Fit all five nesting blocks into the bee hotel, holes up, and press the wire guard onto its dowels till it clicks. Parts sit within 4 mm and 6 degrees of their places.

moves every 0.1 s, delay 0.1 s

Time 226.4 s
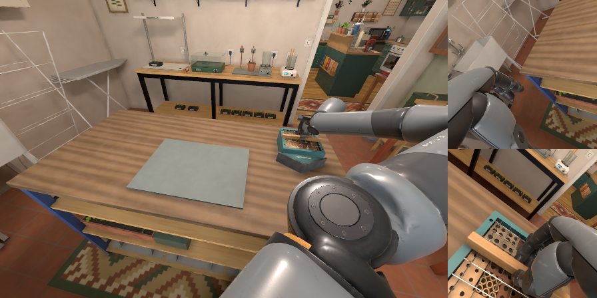C540 R590606404498600504519496598007t516536623i525559625m506560624r486543556e600529297 L366555272500600500568500427096t517513622i529394623m506393625r482393621e383560184 E458540

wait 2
R501502502t503521492i499488496m500490496
R501503502t500501500i500499500m500499500
R501504502t500499500i500501500m500501500
R501504502t500499500i500501500m500502500
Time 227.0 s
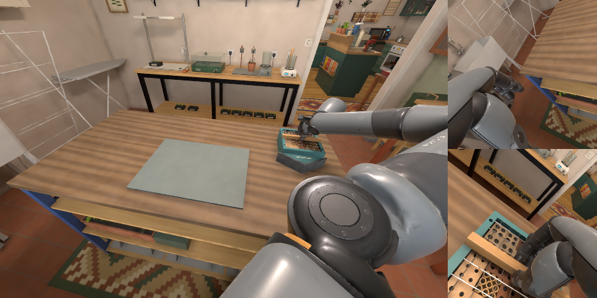C540 R590606405498600505519496598010t516534623i525560625m506560625r486543556e600529297 L366555272500600501568500427096t517513622i529394623m506393625r482393621e383560184 E458540

Rt500499499i500502499m500502499
Rt500498499i500503499m500503499
Rt500495500i501506500m500505500r500499504
Rt501495501i500504500m500504501r500499505
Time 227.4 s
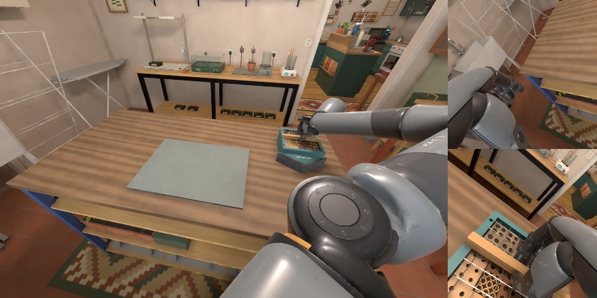C540 R590606405498600504519496598014t516532623i525562625m506563624r486543556e600529297 L366555272500600501568500426096t517513622i529394623m506393625r482393621e383560184 E458540

Rt501497501m500501501r500499505
R501502502t501496501i500503500m500502501r500499505
R501496502t500493500i501507500m500507500r500499505
R501488501r500499504
